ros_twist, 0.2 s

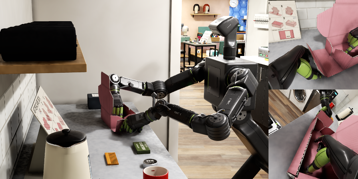R 567 -171 12, 2 1 -100, -6 100 1, 75, tips 15 -15 122, 15 105 124, 6 44 74, -10 40 66, -21 39 60. L 539 63 21, 16 -57 -81, -99 -9 -13, 54, tips 15 0 125, 14 -94 127, 6 -44 74, -9 -40 66, -21 -39 59. Base. Camera 815 1769 576, -17 -97 -20, -99 17 0

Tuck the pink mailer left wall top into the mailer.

right_twist: {linear: {x: 0.000, y: 0.000, z: 0.000}, angular: {x: 0.00, y: 0.00, z: 0.00}}
right_gripper: {position: 0.060}
right_thumb: {thumb_x: 0.000, thumb_y: 0.000, thumb_z: 0.000}
right_index: {index_x: 0.000, index_y: 0.000, index_z: 0.000}
right_middle: {middle_x: 0.000, middle_y: 0.000, middle_z: 0.000}
right_ring: {ring_x: 0.000, ring_y: 0.000, ring_z: 0.000}
right_little: {little_x: 0.000, little_y: 0.000, little_z: 0.000}
left_twist: {linear: {x: -0.009, y: -0.027, z: 0.033}, angular: {x: 0.08, y: -0.64, z: 0.22}}
left_gripper: {position: 0.056}
left_thumb: {thumb_x: 0.000, thumb_y: 0.000, thumb_z: 0.000}
left_index: {index_x: 0.000, index_y: 0.003, index_z: 0.001}
left_middle: {middle_x: 0.000, middle_y: 0.000, middle_z: 0.000}
left_ring: {ring_x: 0.000, ring_y: 0.000, ring_z: 0.000}
left_little: {little_x: 0.000, little_y: 0.000, little_z: 0.000}
cmd_vel: {linear: {x: 0.000, y: 0.000}, angular: {z: 0.00}}
